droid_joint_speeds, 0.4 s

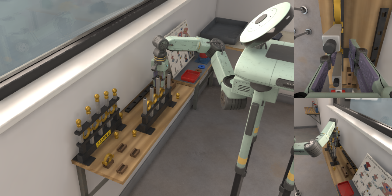R joints 59 110 -69 108 -64 102 -34, 651 0 202, 1 1 -100, 100 0 1, 25. Torso joints 584. Base. Camera -7 1386 1096, 39 -74 -55, -88 -47 0

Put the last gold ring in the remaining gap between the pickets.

[-0.46, 0.12, -0.14, -0.51, -0.04, 0.05, -0.05, 0.79, 0.000, 0.000, 0.000, 0.000]
